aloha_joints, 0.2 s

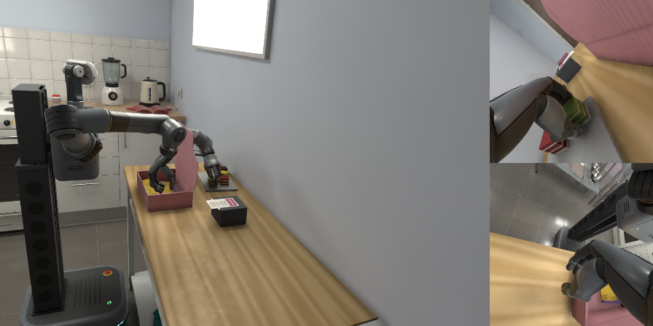R joints 48 127 -39 131 138 -87 -131, 359 -378 945, 37 -7 -93, -83 42 -36, 26, tips 17 25 123, 25 68 124, 6 68 124, -15 69 121. L joints 75 34 -66 76 115 -44 -57, 638 -99 838, 18 -31 -94, 8 95 -30, 41, tips 17 -17 123, 26 -74 124, 6 -75 124, -13 -40 62. Torso joints 518. Base. Camera 138 -1598 1478, 38 87 -32, 92 -37 9
[1.301, 0.594, -1.160, 1.329, 2.010, -0.764, -0.997, 0.43, 0.017, -0.017, 0.123, 0.026, -0.074, 0.124, 0.006, -0.075, 0.124, -0.013, -0.040, 0.062, 0.832, 2.215, -0.679, 2.292, 2.404, -1.521, -2.289, 0.28, 0.017, 0.025, 0.123, 0.025, 0.068, 0.124, 0.006, 0.068, 0.124, -0.015, 0.069, 0.121, 0.518, 0.000, 0.000, 0.000]

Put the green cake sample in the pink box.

[1.312, 0.609, -1.152, 1.346, 2.010, -0.773, -0.979, 0.26, 0.017, -0.021, 0.123, 0.026, -0.072, 0.124, 0.006, -0.073, 0.124, -0.013, -0.040, 0.062, 0.833, 2.216, -0.679, 2.293, 2.404, -1.520, -2.289, 0.27, 0.017, 0.025, 0.123, 0.026, 0.068, 0.124, 0.006, 0.068, 0.124, -0.015, 0.069, 0.121, 0.518, 0.000, 0.000, 0.000]
